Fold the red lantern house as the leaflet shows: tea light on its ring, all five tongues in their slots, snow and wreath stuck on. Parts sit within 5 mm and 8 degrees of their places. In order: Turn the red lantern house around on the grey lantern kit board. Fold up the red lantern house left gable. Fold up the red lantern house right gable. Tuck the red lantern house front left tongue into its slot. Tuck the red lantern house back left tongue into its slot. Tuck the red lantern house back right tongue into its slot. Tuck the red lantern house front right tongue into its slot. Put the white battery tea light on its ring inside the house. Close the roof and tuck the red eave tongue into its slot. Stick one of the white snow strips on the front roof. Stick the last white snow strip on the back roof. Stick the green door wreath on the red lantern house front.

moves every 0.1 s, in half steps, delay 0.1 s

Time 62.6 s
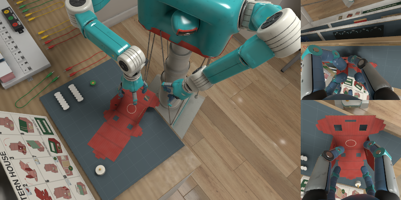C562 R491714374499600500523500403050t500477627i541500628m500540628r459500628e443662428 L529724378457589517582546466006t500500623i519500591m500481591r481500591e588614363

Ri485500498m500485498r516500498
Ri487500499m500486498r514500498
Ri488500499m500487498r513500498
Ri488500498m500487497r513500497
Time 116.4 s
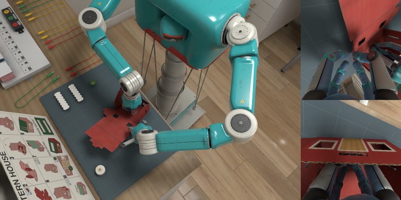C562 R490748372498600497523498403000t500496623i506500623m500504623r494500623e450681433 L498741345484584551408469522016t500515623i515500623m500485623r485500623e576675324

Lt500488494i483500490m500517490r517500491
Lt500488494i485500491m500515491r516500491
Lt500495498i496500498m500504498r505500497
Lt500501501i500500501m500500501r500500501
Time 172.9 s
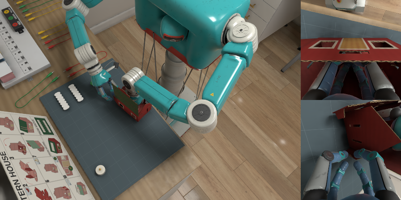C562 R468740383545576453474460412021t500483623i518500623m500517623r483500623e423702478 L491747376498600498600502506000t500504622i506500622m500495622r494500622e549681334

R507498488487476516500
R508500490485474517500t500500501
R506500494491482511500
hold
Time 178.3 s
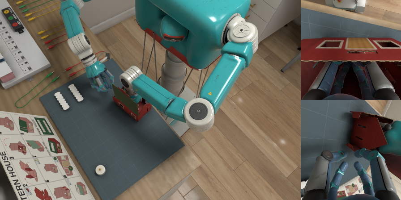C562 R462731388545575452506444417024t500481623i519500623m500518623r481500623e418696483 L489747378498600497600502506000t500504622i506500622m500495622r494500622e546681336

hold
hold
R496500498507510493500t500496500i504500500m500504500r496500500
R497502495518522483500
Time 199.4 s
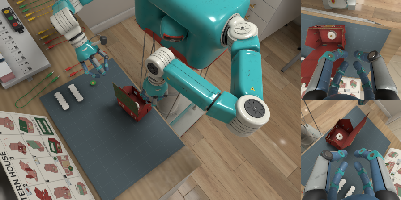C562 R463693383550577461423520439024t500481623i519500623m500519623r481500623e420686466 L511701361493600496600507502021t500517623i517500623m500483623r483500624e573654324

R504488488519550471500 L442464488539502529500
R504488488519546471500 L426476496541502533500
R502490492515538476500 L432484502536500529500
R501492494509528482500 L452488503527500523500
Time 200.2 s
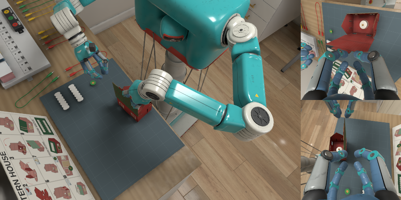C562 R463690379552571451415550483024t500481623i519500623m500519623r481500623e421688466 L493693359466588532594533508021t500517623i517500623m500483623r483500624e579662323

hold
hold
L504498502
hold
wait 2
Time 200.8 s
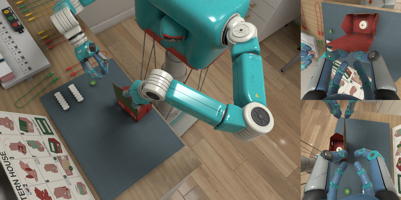C562 R463690379552571451415550483024t500481623i519500623m500519623r481500623e421688466 L493693360466589532594533508021t500517623i517500623m500483623r483500624e579662323

Rt500503500i500500501
Rt500512500i500500503m500499503r501500503
Rt500528496i499500505m500498505r502500505
Rt500535490i498500506m500498506r502500506
Rt500530488i498500504
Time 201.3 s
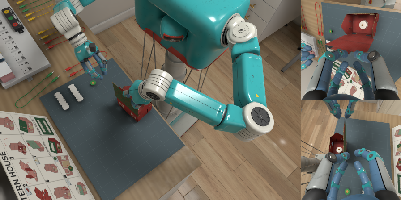C562 R463690379552571451415550483013t500493623i520500626m500519626r481500626e421688466 L493693360466589532594533508021t500517623i517500623m500483623r483500624e579662323

Rm500497501r503500501
Rt500508495m500494499r503500500
Rt500504496i498500500m500495499r503500499
Rt500500499i491500493m500490492r509500492
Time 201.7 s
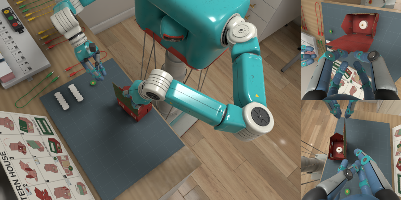C562 R463690379552571451415550483000t500517616i518500630m500522631r483500630e421688466 L493693360466589532594533508021t500517623i517500623m500483623r483500624e579662323

Rt500493504i496500480m500492478r502500480
Rt500484508i502500466m500494465r498500467
Rt500486507i509500470m500499465r490500469
Rt500487506m500497475r491500480
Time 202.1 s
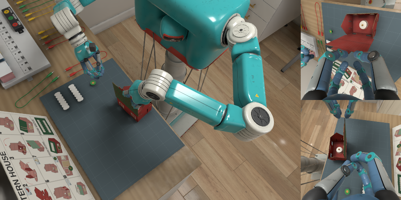C562 R463690379552571451415550483000t500515616i509500612m500522619r491500612e421688466 L493693360466589532594533508021t500517623i517500623m500483623r483500624e579662323

Rt500495501i505500493
Rt500496501i504500498m500503498r496500498
Rt500497501i502500497m500501497r498500499
L499500503t500506500i506500500m500494500r494500500
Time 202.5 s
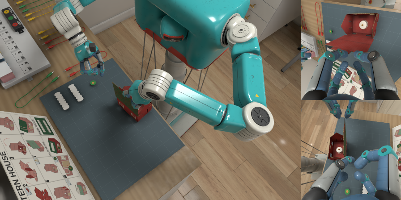C562 R463690379552571451415550483004t500502622i518500593m500519594r482500592e421688466 L493693360466589532594533508021t500517623i517500623m500483623r483500624e579662323

L496504505502502499500
L493510507i505500500m500495500
L494516509
L494518509
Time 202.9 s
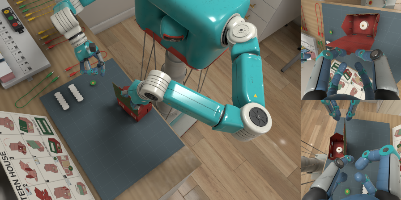C562 R463690379552571451415550483006t500500623i519500591m500519591r481500591e421688466 L492695360467588533594532508031t500522623i522500623m500478623r479500624e578663323

L492520510
L492518510
L494516509
L497508507
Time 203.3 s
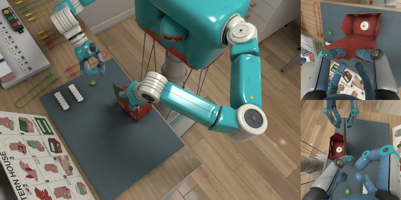C562 R463690379552571451415550483006t500500623i519500591m500519591r481500591e421688466 L490699362467588533594533508032t500523623i523500623m500477623r478500624e576665323

hold
L501498502
Le502494499
Re497496502
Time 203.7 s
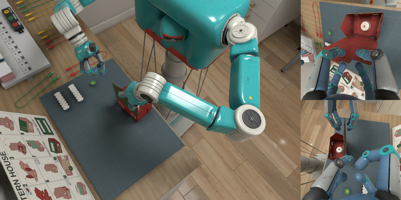C562 R463690379552571451415550483006t500500623i519500591m500519591r481500591e421689466 L489701363467588533594533508032t500523623i523500623m500477623r477500624e575666323

hold
hold
hold
R510502493 Lt500495500i495500500m500506500r506500500
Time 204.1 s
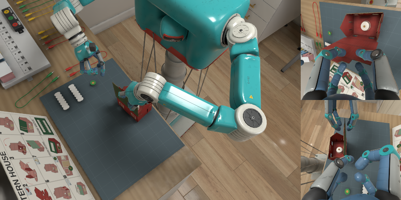C562 R463690379552571451415550483006t500500623i519500591m500519591r481500591e421688466 L490701363467588533594533508032t500523623i523500623m500477623r477500624e575665323

R519504485
R528506477 Lt500495500i495500500r506500500
R532508472 Lt500495500i494500500m500506500r507500500
R534508468 Lt500495500i495500500m500506500r507500500
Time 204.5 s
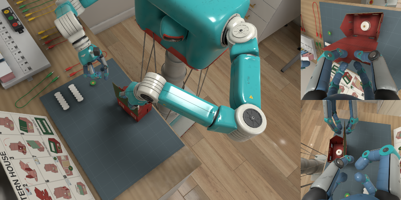C562 R467692375552571452415550483006t500500623i519500591m500519591r481500591e422688464 L490701363467588533594533508022t500518623i518500623m500483623r483500624e575665323

R537508468 Lt500495500i494500500m500506500r507500500
R537508468 Lt500495500i494500500m500506500r507500499
R536508471 Lt500495500i494500500m500506500r507500499
R529504476 Lt500495499i494500499m500506499r507500499
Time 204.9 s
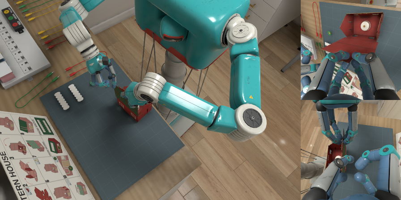C562 R475694368552571452415550483006t500500623i519500591m500519591r481500591e426688457 L490701363467588533594533508009t500512623i512500624m500489624r491500624e575665323

R521502484 Lt500494499i494500499m500507499r504500499
R512500492 Lt500497498i495500497m500505497r505500497
Lt500492495i487500492m500514492r514500491
Lt500487491i480500486m500521485r522500484
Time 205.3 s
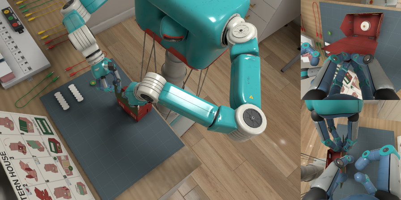C562 R479695365551571452415550483006t500500623i519500591m500519591r481500591e429688453 L490701363467588533594533508004t500509623i509500624m500492624r493500624e575665323

Lt500485490i478500485m500523484r524500483
Lt500486491i479500486r523500484
Lt500487492
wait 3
L500496500
hold
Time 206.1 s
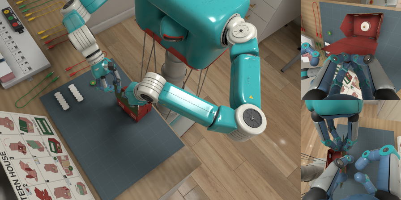C562 R478695365551571451415550483006t500500623i519500591m500519591r481500591e429688453 L490701363467588533594533508000t500507622i507500622m500493623r494500623e575665323

L501496502
hold
hold
R513502506499500503500
R523504509
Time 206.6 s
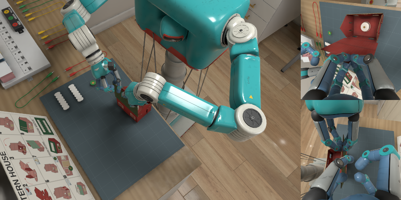C562 R479695365551571451415550483006t500500623i519500591m500519591r481500591e429688453 L489701362467588533594533508000t500507622i507500622m500493623r494500623e575665323

R521500510
R514496510
R511496512
R511496512
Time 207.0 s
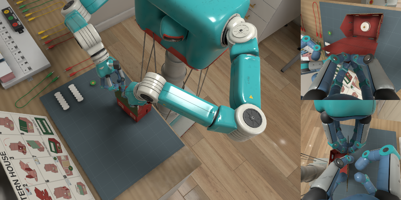C562 R482696367551571451415549483005t500500623i519500591m500519591r481500591e429689453 L489701363467588533594533508000t500507622i507500622m500494623r494500623e575665323

R509498511t500500501
R511500509
R508506509 Lm499521485
R508508509
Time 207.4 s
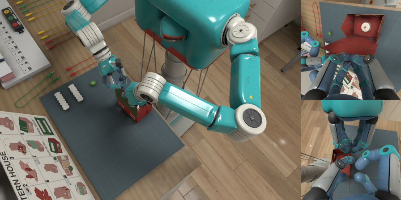C562 R484696369551571451415549483003t500502622i519500591m500519591r481500591e429690454 L490701363467588533594532507000t500507622i508500623m500494623r494500623e575665323

R507512507t500497502 Lm499521485
R505516504
R500512500t500498501
R499510498
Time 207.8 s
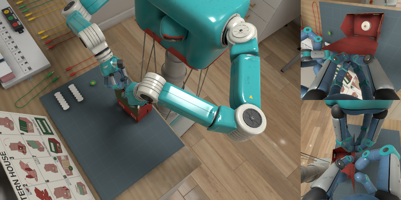C562 R485698370551571451415549483006t500500624i519500591m500519591r481500591e429691455 L489701362467588533594532508000t500507622i507500622m500494623r494500623e575665323

R499506498
R499504498
Rt500501499 Lt499488493i480500487m500522484
hold
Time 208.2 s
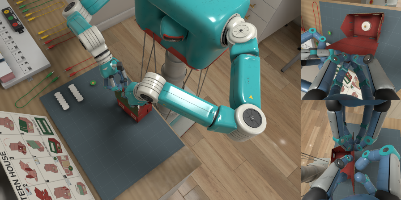C562 R484700369551571451415549483007t500498624i519500591m500519591r481500591e430692455 L489701362467588533594533508000t500507622i507500622m500494623r494500623e575665323

Rt500502499
Rt500502499
hold
Rt500502498
Rt500503498 Lt499488493m499523483
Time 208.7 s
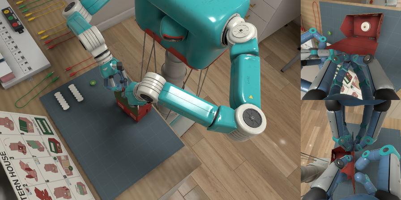C562 R484700369551571451415549483007t500499624i519500591m500519591r481500591e430692455 L489701362467588533594533508000t500507622i507500623m500494623r494500623e575665323

hold
hold
hold
Rt500503499
hold
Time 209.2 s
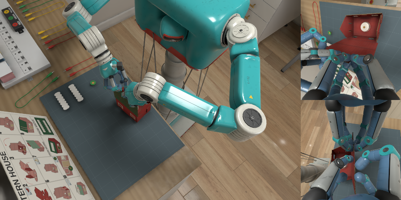C562 R484700369551571451415549483006t500499623i519500591m500519591r481500591e430692455 L489701362467588533594533508000t500507622i507500623m500494623r494500623e575665323

Lt499488493i481499487m499523482r523499484
hold
Lt499488493i481499487m499524482r523499484
R506494508 Lt499488493i481499487m499524482r523499484
R512488514t500503498 Lt499488493m499524482r523499484
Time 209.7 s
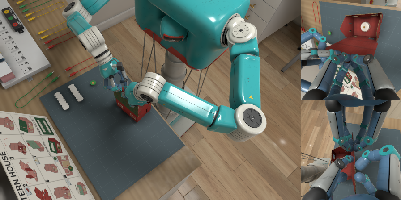C562 R484700369551571451415549483006t500500624i519500591m500519591r481500591e430692455 L489701362467588533594532508000t500507622i507500623m500494623r494500623e575665323

R512476514 Lt499489493m499524482r523499484
R505468511t500499500 Lt499489493i481499488m499524482r523499484
R491462501t500498501 Lt499489493i481499488m498524482r523499484
R478466488 Lt499489493i481499488m498524482r523499484
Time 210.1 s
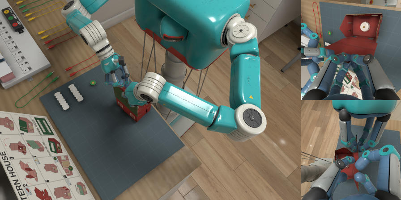C562 R486695371551571451415549483004t500502622i519500591m500519591r481500591e429691455 L489701362467588533594532508000t500507622i507500623m500494623r494500623e575665323

R468486473 Lt499489493i481499487m498524481r523499484
R466510467 Lt499489493i481499487m498524481r523499484
R478512478 Lt499489493i481499487m498524481r523499484
Lt499489493i481499488m498524481r523499484
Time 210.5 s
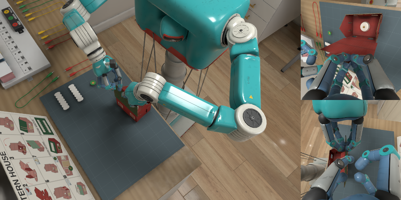C562 R479694366551571451415549483005t500501623i519500591m500519591r481500591e429688453 L489701362467588533594533508000t500507622i507500623m500494623r494500623e575665323

Lt499489493i481499488m498524481r523499484
Lt499489494i481499488m498524481r523499484
Lt499492495i486499491m498519486r518499488
Lt500497498i495500497m499507496r506500496
R501498502 Lt500501500i501500500m500499500r499500500
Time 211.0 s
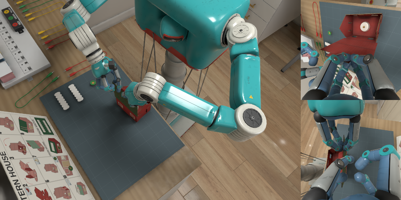C562 R479695365551571451415549483005t500500623i519500591m500519591r481500591e429688453 L489701362467588533594532508000t500507622i507500623m500494623r494500623e575665323

Lt500502500i502500500m500498500r498500500
Lt500503500i503500500m500497500r497500500
Lt500504500i504500500m500497500r496500500
Lt500506500i506500500m500494500r493500500
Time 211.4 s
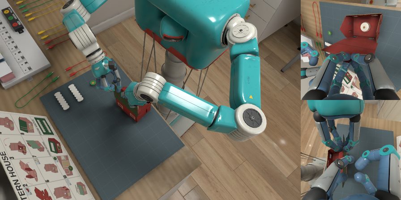C562 R479695365551571451415549483005t500500623i519500591m500519591r481500591e429688453 L489701362467588533594533508007t500510622i510500623m500490623r491500623e575665323

Li504500500
Lt500502500r497500500
Lr499500500
hold
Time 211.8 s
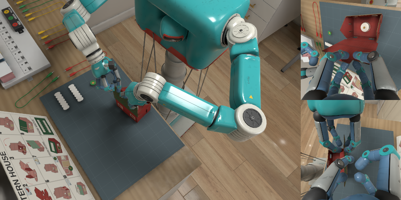C562 R479695365551571451415549483005t500500623i519500591m500519591r481500591e429688453 L489701362467588533594533508016t500515623i514500623m500485623r485500623e575665323

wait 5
L503498501
L508502494
L517508489
L519512485
L517512486
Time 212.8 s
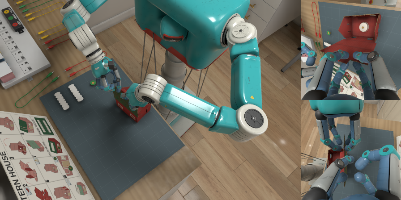C562 R479695365551571451415549483005t500500623i519500591m500519591r481500591e429688453 L491702361467588533594533508017t500515623i514500623m500485623r485500623e579666323

L512506492
hold
hold
hold
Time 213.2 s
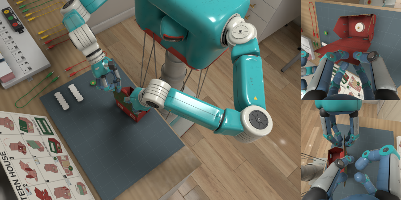C562 R479695365551571451415549483005t500500623i519500591m500519591r481500591e429688453 L493704359467588533594533508017t500515623i514500623m500485623r485500623e580666323

Lt500496500i496500500m500505500r505500500
hold
Lt500496501i495500500m500505500r505500500
Lt500496501i495500500m500506500r506500500
Lt500496500i495500500m500506500r506500500
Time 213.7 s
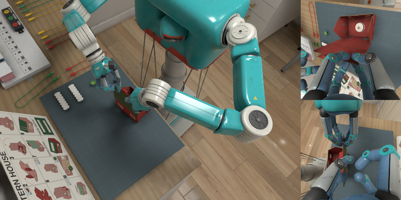C562 R479695365551571451415549483005t500500623i519500591m500519591r481500591e429688453 L493704359467588533594533508008t500511623i511500623m500489623r490500623e580666323

Lt500494500i495500500m500506500r506500500
Lt500495497i493500496m500508495r508500495
Lt500486491i481500486m500520485r520500485
Lt500479484i471500475m500530474r530500474
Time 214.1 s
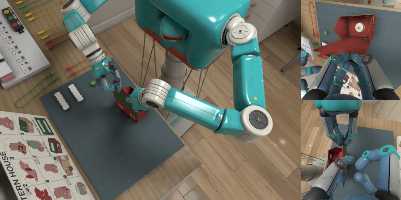C562 R479695365551571451415549483005t500500623i519500591m500519591r481500591e429688453 L493704359467588533594533508003t500508624i508500624m500492624r493500624e580666323

Lt500477483i469500473m500532472r532500472
Lt500479484i471500475m500531474r531500473
hold
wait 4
R508504497507502507500
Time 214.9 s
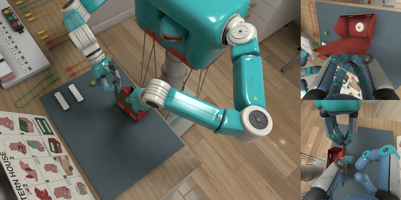C562 R479695365551571451415549483005t500500623i519500591m500519591r481500591e429688453 L493704359467588533594533508000t500506622i506500622m500494622r494500622e580666323

R516510492514502514500
R519514490518500517500
R519514492518500517500
R518508498
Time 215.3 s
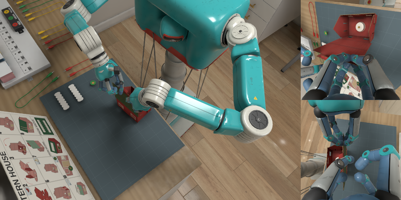C562 R481697364544579458411543488005t500500623i519500591m500519591r481500591e431684448 L493704359467588533594533508000t500506622i506500622m500494622r494500622e580666323

R519500504
R516496509
R512494511
R512494511501500502500
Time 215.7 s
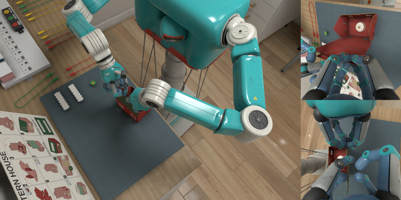C562 R484698365541583461409540490005t500501623i519500591m500519591r481500591e433682446 L493704359467588533594533508000t500506622i507500622m500494622r494500622e580666323

R512496511
R512498511t500498501
R511502512
R509504511t500497502
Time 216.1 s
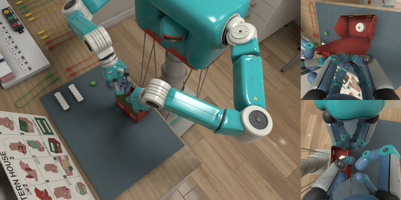C562 R486698366540583461409539490004t500502622i519500591m500519591r481500591e433682446 L493704359467588533594533507000t500506622i507500622m500494622r494500622e580666323

R508506509
Rt500496502
R502502503t500496502
R501500502t500496502
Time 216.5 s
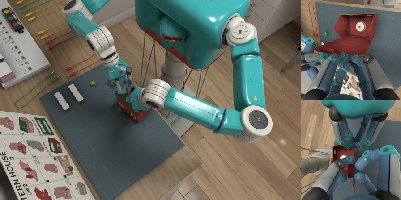C562 R487699368540583461409539490004t500501623i519500591m500519591r481500591e433683446 L493704359467588533594532507000t500506622i507500622m500494622r494500622e580666323

hold
hold
hold
Rt500499501
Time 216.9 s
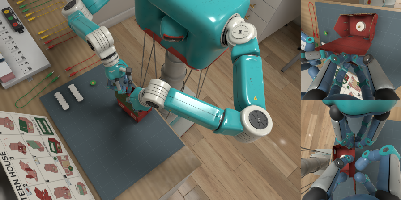C562 R487699368540583461409539490007t500499624i519500591m500519591r481500591e433683446 L493704359467588533594533508000t500506622i507500622m500494622r494500622e580666323

hold
L501496502
hold
R501490504t500500499
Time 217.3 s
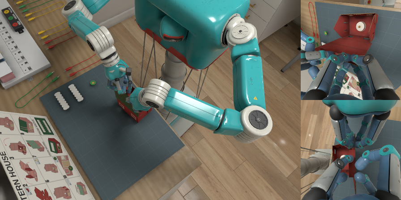C562 R487699368540583461409540490007t500499624i519500591m500519591r481500591e433683446 L493704359467588533594533508000t500506622i507500622m500494622r494500622e580666323

R496480508
R484466513t500501499
R478462514t500501500
R485472510t500501500
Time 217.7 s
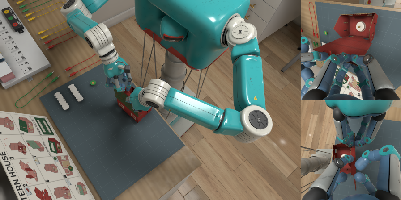C562 R486696369540583462409540490007t500499623i519500591m500519591r481500591e432682447 L493704359467588533594533508000t500506622i507500622m500494622r494500622e580666323

R496488505
hold
R501498502
R501498504 Lt500484489i476500482m500524482r525500481
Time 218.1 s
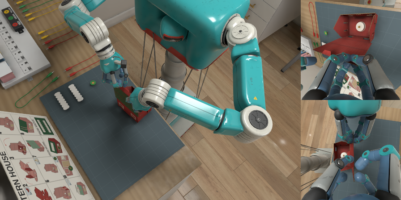C562 R484693370540583462409539490006t500500623i519500591m500519591r481500591e430680448 L493704359467588533594533508000t500506622i507500622m500494622r494500622e580666323

R495498511498500497500 Lt500494497i491500495m500509495r509500495
R490498521495500496500 Lt500501500i501500500m500499500r499500500
R484498530494500494500 Lt500502500i502500500m500498500r498500500
R480496535494500494500 Lt500503499i503500499m500497499r497500499
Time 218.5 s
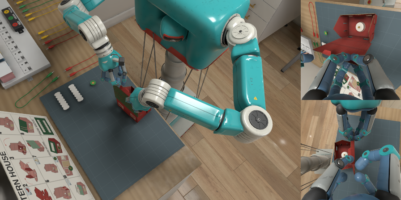C562 R482693373542581460410541489006t500500623i519500591m500519591r481500591e429682450 L493704359467588533594533508003t500508623i508500623m500492623r492500623e580666323

R478498539493500493500 Lt500503499i504500499m500497499r497500499
R479498540493498493500 Lt500506500i507500500m500493500r493500500
R479498540493498493500 Lt500507501i507500502m500493501r493500501
R479498538493500493500 L501496502497500499500t500504501i504500502m500495501r495500501
